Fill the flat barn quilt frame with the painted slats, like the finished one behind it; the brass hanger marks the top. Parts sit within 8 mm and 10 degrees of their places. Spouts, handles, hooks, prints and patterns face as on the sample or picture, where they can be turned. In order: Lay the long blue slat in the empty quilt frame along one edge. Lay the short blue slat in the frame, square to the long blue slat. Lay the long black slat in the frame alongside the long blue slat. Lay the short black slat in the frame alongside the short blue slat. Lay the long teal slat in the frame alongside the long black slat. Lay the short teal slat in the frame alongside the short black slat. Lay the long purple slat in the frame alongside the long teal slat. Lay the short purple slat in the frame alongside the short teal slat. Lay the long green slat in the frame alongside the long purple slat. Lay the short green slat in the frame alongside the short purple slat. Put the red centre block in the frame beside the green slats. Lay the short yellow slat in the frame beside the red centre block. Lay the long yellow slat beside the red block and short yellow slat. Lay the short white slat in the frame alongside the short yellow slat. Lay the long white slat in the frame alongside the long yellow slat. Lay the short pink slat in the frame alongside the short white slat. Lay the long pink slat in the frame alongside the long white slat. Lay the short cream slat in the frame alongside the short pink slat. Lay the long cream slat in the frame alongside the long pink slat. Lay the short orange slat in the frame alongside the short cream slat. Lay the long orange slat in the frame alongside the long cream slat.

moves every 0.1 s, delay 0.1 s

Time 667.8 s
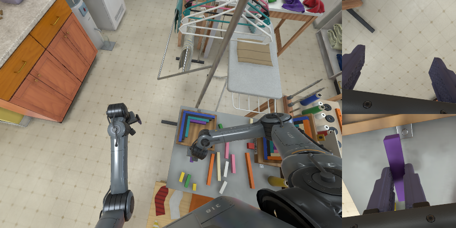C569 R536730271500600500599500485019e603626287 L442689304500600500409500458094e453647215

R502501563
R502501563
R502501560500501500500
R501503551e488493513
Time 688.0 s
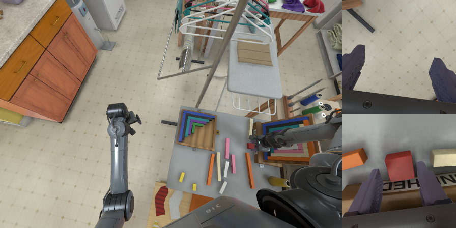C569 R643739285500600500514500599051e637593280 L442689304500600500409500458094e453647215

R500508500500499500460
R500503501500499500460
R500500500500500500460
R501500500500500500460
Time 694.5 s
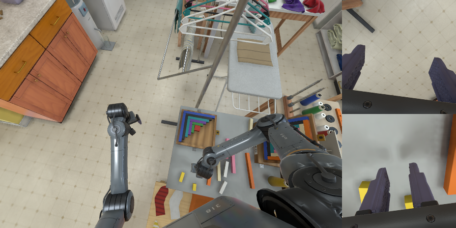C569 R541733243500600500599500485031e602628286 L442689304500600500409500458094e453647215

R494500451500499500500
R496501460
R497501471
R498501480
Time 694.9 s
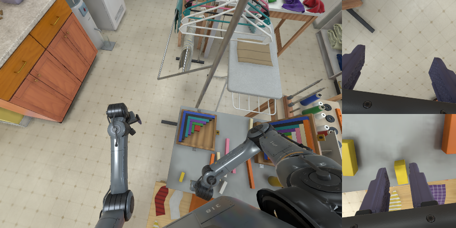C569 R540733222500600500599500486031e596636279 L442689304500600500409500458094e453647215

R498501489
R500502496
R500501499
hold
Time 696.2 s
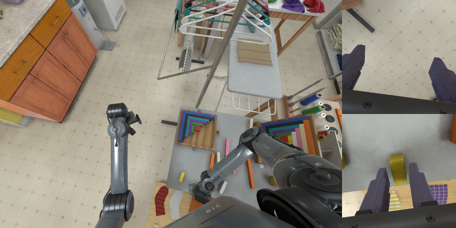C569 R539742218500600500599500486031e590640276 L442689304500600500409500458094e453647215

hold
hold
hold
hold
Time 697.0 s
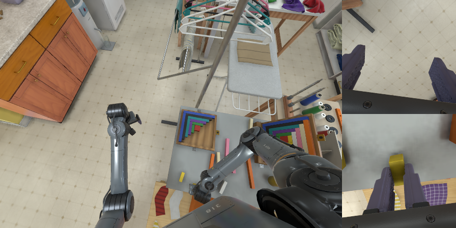C569 R539740218500600499599500486019e590640276 L442689304500600500409500458094e453647215

R500476502
R501480505
R502486511
R504493522
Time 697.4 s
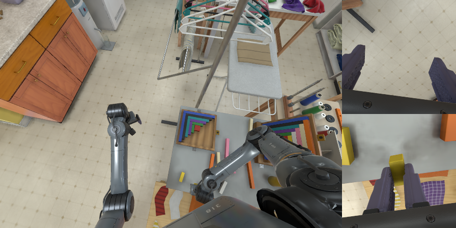C569 R539731220500600499599500486019e595638277 L442689304500600500409500458094e453647215

R507498533e511485515
R509500544
R510500553500501500500
R512501560
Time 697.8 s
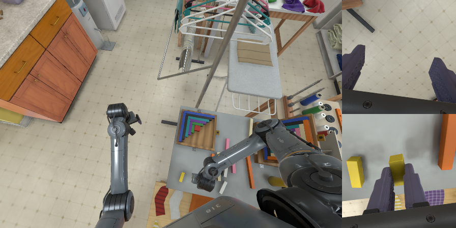C569 R542730236500600500599500486019e601632282 L442689304500600500409500458094e453647215

R514501564
R514500567
R514500566501501500500e511475516
R513500566
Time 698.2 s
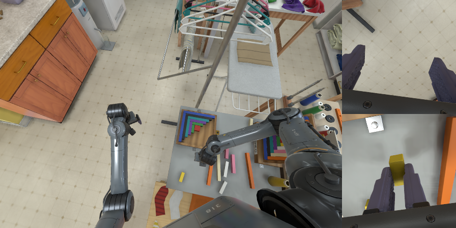C569 R548730265500600500599500485019e609620290 L442689304500600500409500458094e453647215

R513500566500501500500
R513500564
R512500560
R511501552
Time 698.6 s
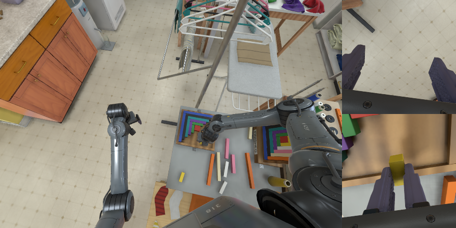C569 R553730293500600500599500484019e611612295 L442689304500600500409500458094e453647215

R509501543
R506503531500501500500
R504504521
R502504511
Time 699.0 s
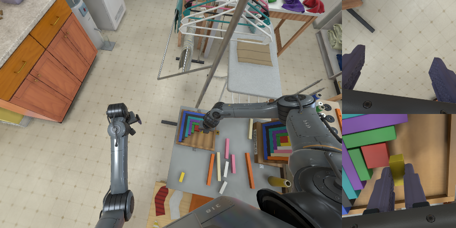C569 R556731311500600499599500483019e610609298 L442689304500600500409500458094e453647215

R501503505
hold
hold
hold
hold
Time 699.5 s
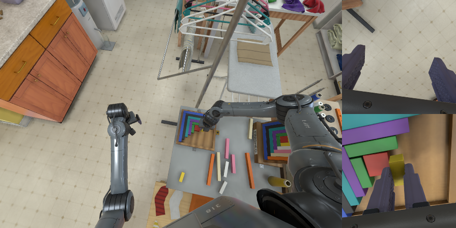C569 R557732313500600500598500483019e609610298 L442689304500600500409500458094e453647215

R500509500
R501518500
R500517499
R499511501
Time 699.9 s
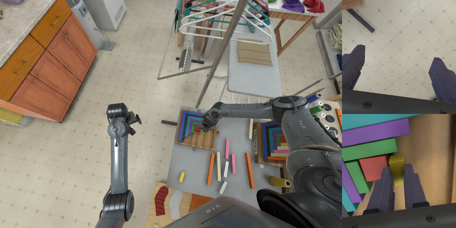C569 R557737313500600499598500483019e607612298 L442689304500600500409500458094e453647215

R498506503
R497503505500500500512
hold
hold
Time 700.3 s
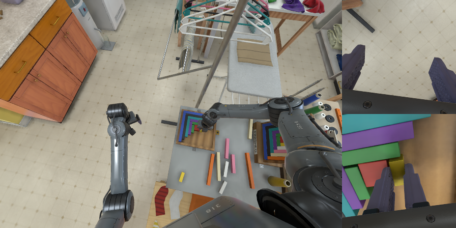C569 R556739314500600500599500483019e604614298 L442689304500600500409500458094e453647215

hold
hold
hold
R500497500e500496503
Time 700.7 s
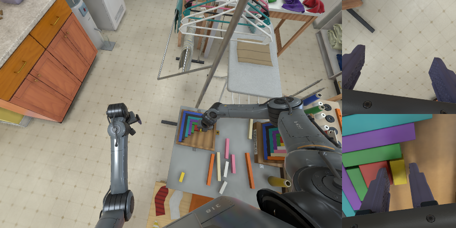C569 R556739314500600500599500483030e604614298 L442689304500600500409500458094e453647215

R500492500
R499488499
R497488495
R494490487500501500500
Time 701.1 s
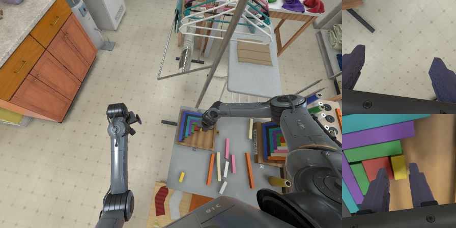C569 R555735314500600500599500483031e605612299 L442689304500600500409500458094e453647215

R491493479
R486497468500502500500
R481499459500503500500
R475500450500503500500
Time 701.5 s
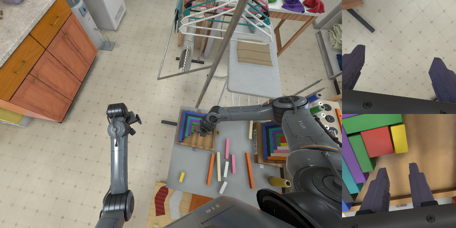C569 R551733302500600500598500480031e607612298 L442689304500600500409500458094e453647215

R473500444500504500500
R472500441500504500500
R472500440500504500500e480522492
R471500440500504500500
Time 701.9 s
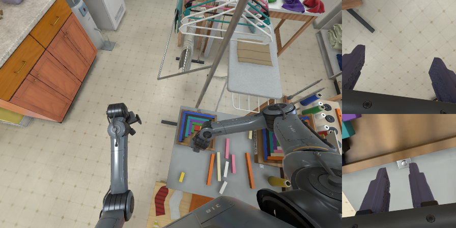C569 R539733277500600500597500475031e603620294 L442689304500600500409500458094e453647215

R472500441500504500500
R473500441499504500500
R474500444499504500500
R476500451500503500500
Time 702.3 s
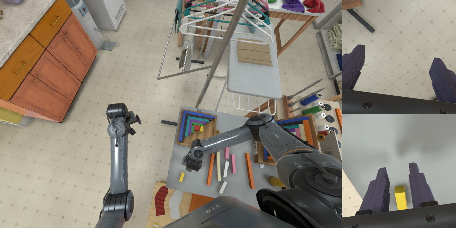C569 R527732251500600500595500469031e592631288 L442689304500600500409500458094e453647215

R480501459500502500500
R486501470500502500500
R491501480
R495501489500501500500
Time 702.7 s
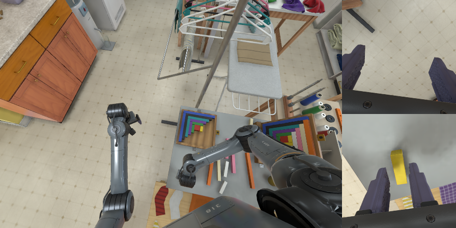C569 R520733235500600500594500465031e584640278 L442689304500600500409500458094e453647215

R498502495
R499501499
hold
hold
R500506500
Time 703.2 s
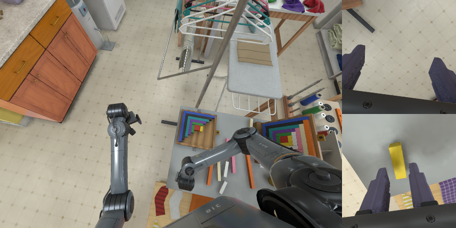C569 R519733233500600500594500465031e582642276 L442689304500600500409500458094e453647215

R500513500
R500517500
R500517501
R500513501
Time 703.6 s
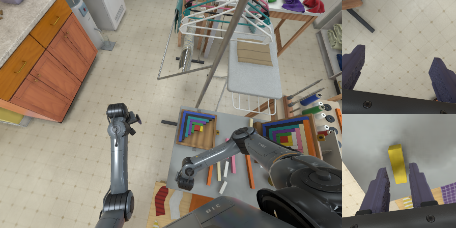C569 R519738232500600500594500465031e580642277 L442689304500600500409500458094e453647215

R500507500500500500470
R500503499
hold
hold
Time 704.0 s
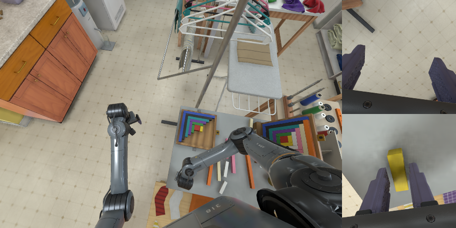C569 R519742233500600500594500465031e579642277 L442689304500600500409500458094e453647215

hold
hold
hold
hold
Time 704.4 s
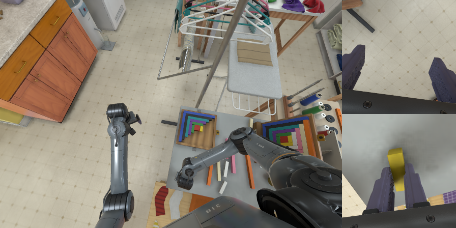C569 R519742233500600500594500465019e579642277 L442689304500600500409500458094e453647215

R500499500
R500493500
R500486500
R500479500
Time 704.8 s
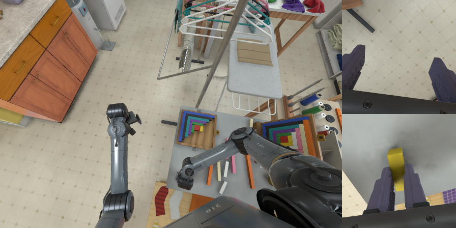C569 R519740233500600500594500465019e579642277 L442689304500600500409500458094e453647215

R501476502500501500500e508498501
R504480509500505500500
R507486517500509500500
R513493528500515500500
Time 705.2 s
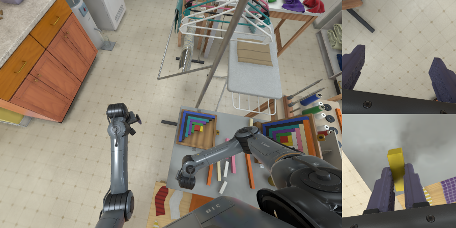C569 R520731235500600500592500460019e584641277 L442689304500600500409500458094e453647215

R518498540500521500500
R524501552500528500500
R527501558500532500500
R528500561500533500500
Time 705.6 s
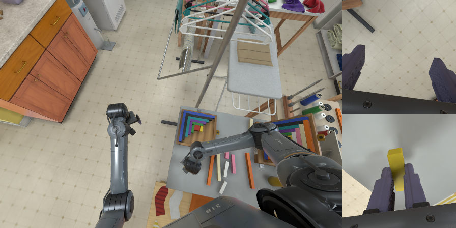C569 R528730255500600500571500430019e596636280 L442689304500600500409500458094e453647215

R527500564500534500500
R528500564500534500500
R528500562500534500500e517483508
R526501557501531500500
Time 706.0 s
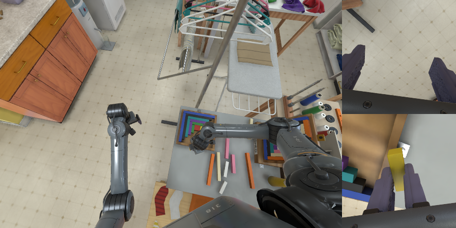C569 R540730283500600499527500404019e608627283 L442689304500600500409500458094e453647215

R522502552501527500500
R518503539500521500500
R513504528500516500500
R507504516500509500500
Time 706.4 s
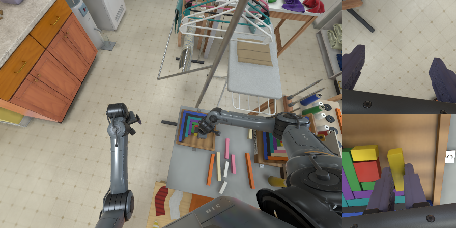C569 R549731303500600500489500401019e612623285 L442688304500600500409500458094e453647215

R503503507500504500500
hold
hold
hold
hold
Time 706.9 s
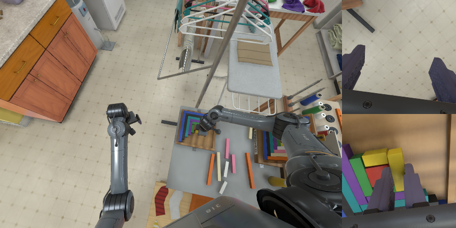C569 R550732306500600500483500401019e612623285 L442688304500600500409500458094e453647215

R500509500
R500518500
R499517499
R499511501
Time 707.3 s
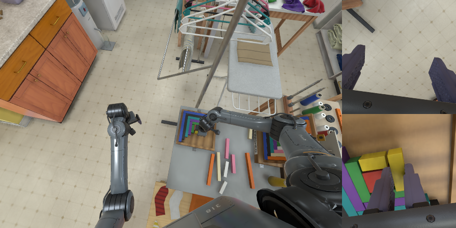C569 R550737306500600500483499401019e610624285 L442688304500600500409500458094e453647215

R498506503
R497502504500500500512
R498500503
hold
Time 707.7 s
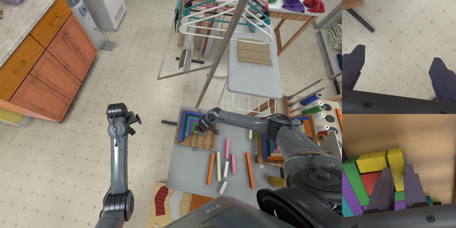C569 R549739307500600500483500401019e608626285 L442688304500600500409500458094e453647215

hold
R500500500
hold
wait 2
R500497500
